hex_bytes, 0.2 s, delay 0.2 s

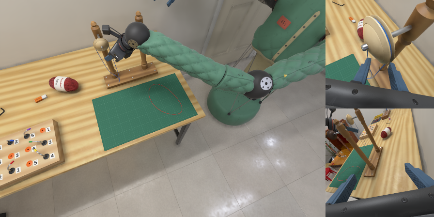R 7 506 918, -62 42 -66, -66 17 73, 110. L -223 517 517, -69 68 24, 34 0 94, 40. Camera 1572, 2 90 44, 100 -3 0

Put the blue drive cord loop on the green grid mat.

8017FC8048018007FF0008038007F68157FA7EBFFF
